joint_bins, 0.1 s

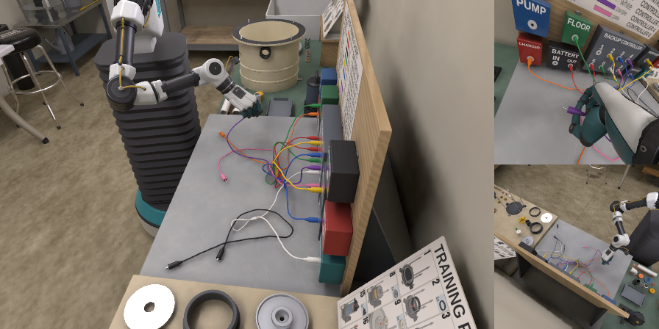R joints -20 48 124 11 -66 78, 396 -399 900, 21 17 -96, 74 -67 4, 1, tips 17 35 106, 18 57 107, 6 45 62, -10 43 56, -22 42 51. Torso joints 379. Base. Camera 306 -1494 1583, 4 77 -64, 99 -10 -5

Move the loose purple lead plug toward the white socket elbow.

126 128 128 144 142 105 0 128 129 127 128 127 127 128 128 128 128 128 128 128 128 128 128 128 128 128
